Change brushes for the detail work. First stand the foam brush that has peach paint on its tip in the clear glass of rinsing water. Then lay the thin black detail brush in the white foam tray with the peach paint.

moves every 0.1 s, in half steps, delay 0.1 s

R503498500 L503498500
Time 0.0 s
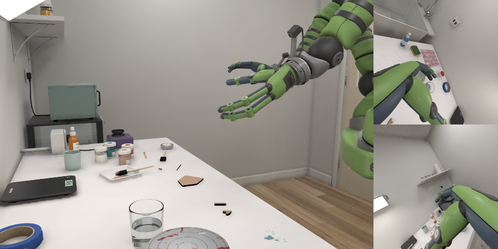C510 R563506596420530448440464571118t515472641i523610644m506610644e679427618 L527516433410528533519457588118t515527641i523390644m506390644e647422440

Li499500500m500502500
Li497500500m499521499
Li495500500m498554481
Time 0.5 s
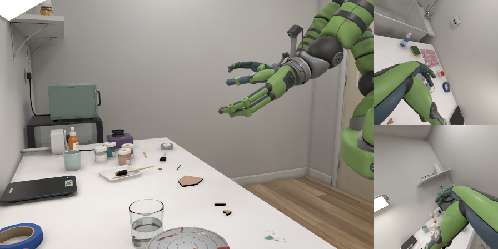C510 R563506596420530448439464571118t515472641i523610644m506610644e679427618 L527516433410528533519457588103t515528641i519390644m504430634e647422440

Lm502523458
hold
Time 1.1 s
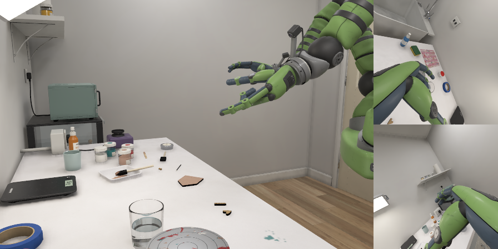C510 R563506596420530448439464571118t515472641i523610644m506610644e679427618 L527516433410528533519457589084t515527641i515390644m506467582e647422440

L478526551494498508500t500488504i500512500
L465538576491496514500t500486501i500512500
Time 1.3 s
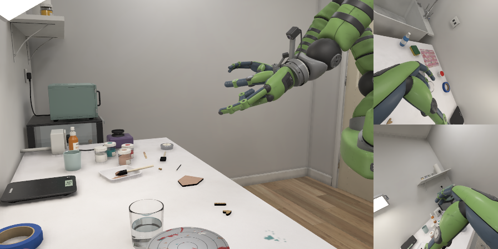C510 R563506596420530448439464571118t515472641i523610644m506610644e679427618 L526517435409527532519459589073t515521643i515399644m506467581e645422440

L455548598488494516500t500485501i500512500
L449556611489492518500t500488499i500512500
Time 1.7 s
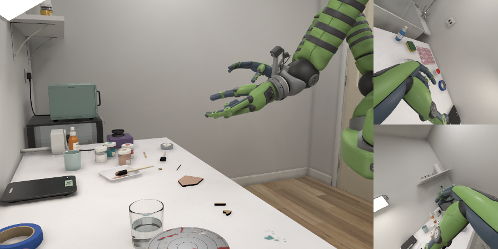C510 R563506596420530448440464571118t515472641i523610644m506610644e679427618 L518524449406522528519466592048t515503645i515414644m506467581e627426438

L445562625489488512500i500512500
L445560625491486508500t500495498i500512500
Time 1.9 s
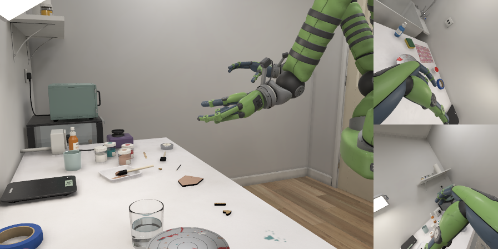C510 R563506596420530448440464571118t515472641i523610644m506610644e679427618 L514529458405519524517469593046t515505645i515421644m506467581e612431439

L445560625493486504500t500494500i500512500
L445558625494484500500t500490501i500511500
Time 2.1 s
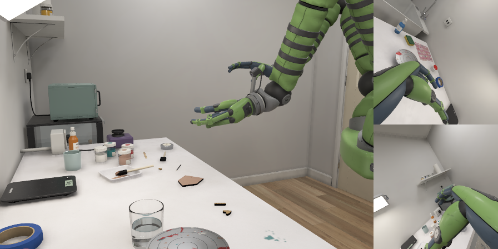C510 R563506596420530448440464571118t515472641i523610644m506610644e679427618 L510532465404518521516471595041t515503644i515427644m506467581e598437443

L445558628495484497500t500488502i500505500
L443558627496482493500t499488501i500503500
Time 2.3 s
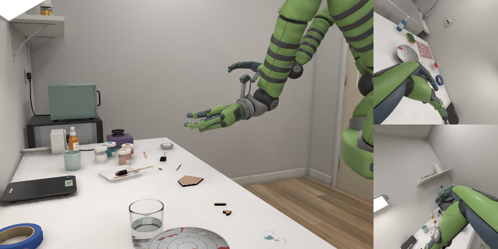C510 R563506596420530448440464571118t515472641i523610644m506610644e679427618 L504538477403518516511473596030t516496645i515436644m506466581e587443450

L443556627497482487500t499488501
L443556627497482481500t499493500
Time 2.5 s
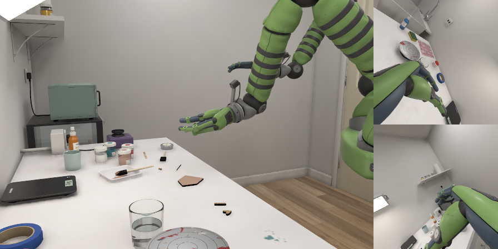C510 R563506596420530448440464571118t515472641i523610644m506610644e679427618 L499543487403520511505474596024t516490646i515436644m506466581e579450457

L442554625497482476500t499498501i500505499m500501498e439578591
L440554626499484472500t499498500i500501500m500501500
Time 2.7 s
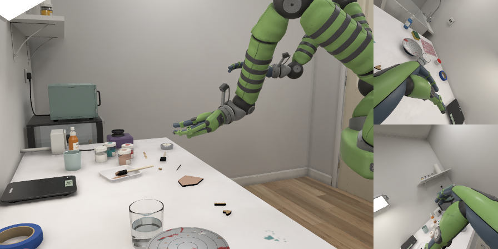C510 R563506596420530448440464571118t515472641i523610644m506610644e679427618 L494548496403525506499475597020t516486646i515437644m506465581e573455465

L440554626501484470500t499495500
L441554624499486469500t499497499
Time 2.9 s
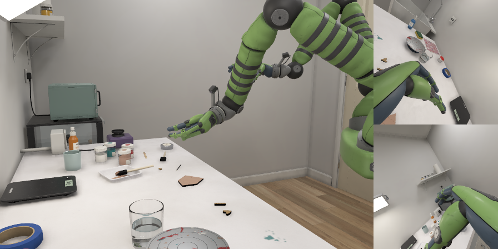C510 R563506596420530448440464571118t515472641i523610644m506610644e679427618 L489553506405533501493476597019t516486647i515439644m506466581e569461472

L441554624499488469500t499496500
L441554624499490469500t499498500i500502499
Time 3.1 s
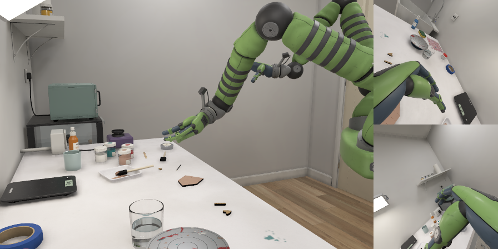C510 R563506596420530448440464571118t515472641i523610644m506610644e679427618 L485558515409540497486477596017t516484647i515438644m506465581e565468479

L441560618499492469500t499497500i500503499m501501497
L441566615501494470500t499499500i500501500m500501500
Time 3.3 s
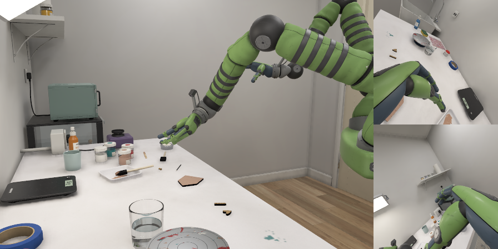C510 R563506596420530448440464571118t515472641i523610644m506610644e679427618 L480562525413548494482478596017t516484647i515439643m506465581e562475486

L448570604501494470500t499496500i500502499m500501498
L454572590502496475500t499498500i500498501m500501501
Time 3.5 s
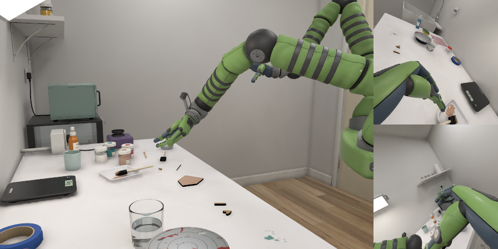C510 R563506596420530448440464571118t515472641i523610644m506610644e679427618 L475568534417556492478480595016t516483647i515440643m506465580e561484494

L466562570500496479500
L476550548501498486500
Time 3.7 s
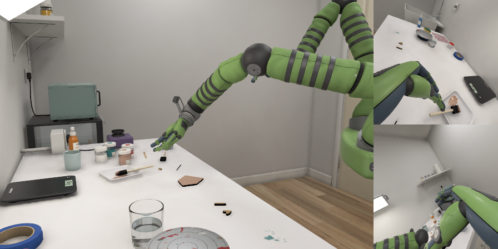C510 R563506596420530448440464571118t515472641i523610644m506610644e679427618 L472574541422562491475481595015t516482647i515439643m506465580e560493502

L485532529501500492500
hold
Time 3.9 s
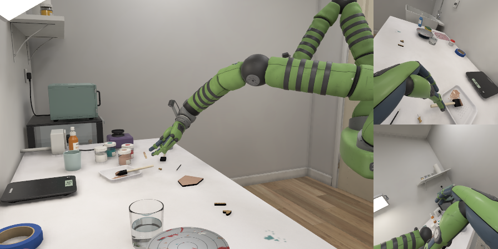C510 R563506596420530448440464571118t515472641i523610644m506610644e679427618 L470579545425565491473483595016t516482647i515438644m506465580e561501508

hold
L498500501500500500500
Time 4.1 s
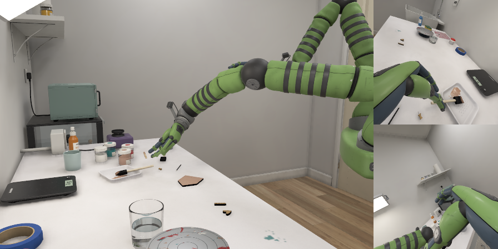C510 R563506596420530447439464571118t515472641i523610644m506610644e679427618 L469580546425566491473483595016t516482647i515438644m506465580e561504510

hold
hold
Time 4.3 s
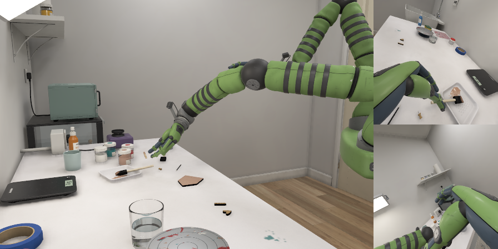C510 R563506596420530447439464571118t515472641i523610644m506610644e679427618 L469580546425566491473483595016t516482647i515438644m506465580e561505510

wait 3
L503496497
hold
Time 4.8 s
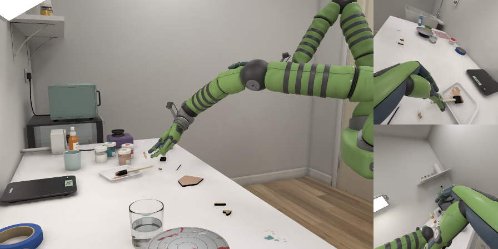C510 R563506596420530447439464571118t515472641i523610644m506610644e679427618 L469580546425566491473483595016t516482647i515438644m506465580e561505511

L503494497
hold
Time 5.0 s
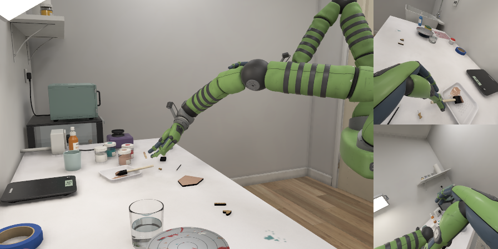C510 R563506596420530447439464571118t515472641i523610644m506610644e679427618 L469580546425566491473483595016t516482647i515438644m506465580e561505511

hold
hold
